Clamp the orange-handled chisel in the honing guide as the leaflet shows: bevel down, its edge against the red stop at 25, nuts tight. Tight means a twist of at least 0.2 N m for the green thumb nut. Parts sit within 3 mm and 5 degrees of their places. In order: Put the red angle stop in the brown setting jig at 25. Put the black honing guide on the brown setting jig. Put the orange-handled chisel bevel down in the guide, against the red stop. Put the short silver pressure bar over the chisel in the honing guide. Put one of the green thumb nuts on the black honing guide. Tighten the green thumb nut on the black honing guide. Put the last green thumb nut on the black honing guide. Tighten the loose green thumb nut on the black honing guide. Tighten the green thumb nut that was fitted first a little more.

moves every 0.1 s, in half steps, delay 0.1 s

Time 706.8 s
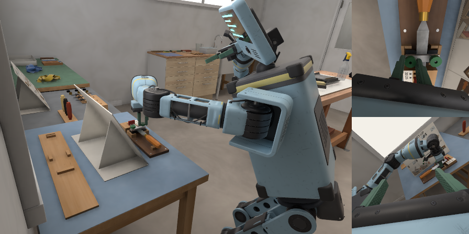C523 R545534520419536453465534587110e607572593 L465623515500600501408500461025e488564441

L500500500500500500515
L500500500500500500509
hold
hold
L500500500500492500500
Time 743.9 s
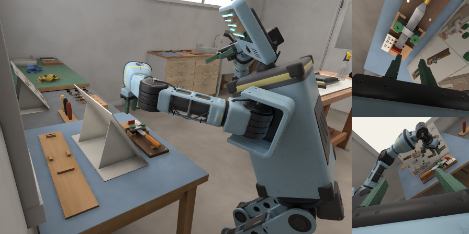C523 R545534520419536453465534587110e607572593 L449602511483597515447503415040e485554431

L488472508510500512500
L494486504
L498496502
hold
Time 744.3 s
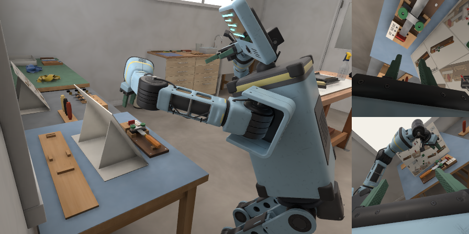C523 R545534520419536453465534587110e607572593 L446595513474594522446505416040e485552428

hold
hold
hold
hold
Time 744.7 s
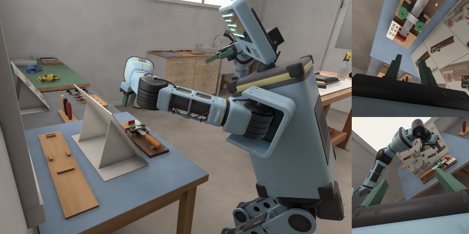C523 R545534520419536453465534587110e607572593 L446595514474594522446505416040e485552428

hold
hold
hold
hold
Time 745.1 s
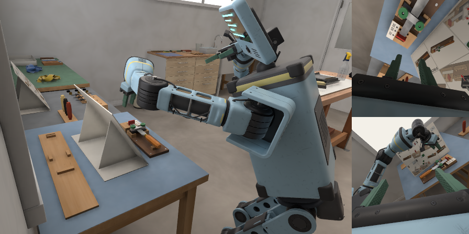C523 R545534520419536453465534587110e607572593 L446595514474594522446505416040e485552428

done
